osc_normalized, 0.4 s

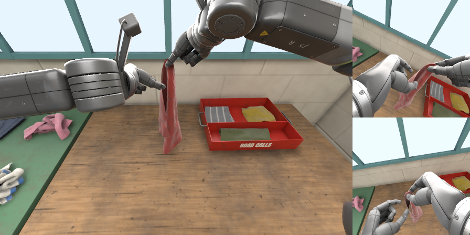R 501 -70 1221, 29 61 -74, 86 -50 -7, 0, tips 14 40 124, 16 54 126, 7 45 63, -10 43 56, -22 42 51. L 484 -26 1170, 41 -71 -57, -87 -50 0, 17, tips 15 -24 125, 15 -69 125, 6 -43 75, -10 -41 66, -22 -39 59. Base. Head -10 40. Camera 98 -15 1385, 72 -13 -68, -17 -99 1

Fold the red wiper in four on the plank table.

[0.000, -0.002, 0.000, 0.000, 0.000, 0.000, 1.00, 0.000, 0.000, 0.000, 0.000, 0.000, 0.000, 0.000, 0.000, 0.000, 0.000, 0.000, 0.000, 0.000, 0.000, 0.000, 0.074, -0.031, -0.018, 0.000, 0.002, 0.111, 0.70, 0.000, -0.013, 0.000, 0.001, 0.006, 0.000, 0.000, 0.000, 0.000, 0.000, 0.000, 0.000, 0.000, 0.000, 0.000, 0.000, 0.000, 0.000, 0.000, 0.000]
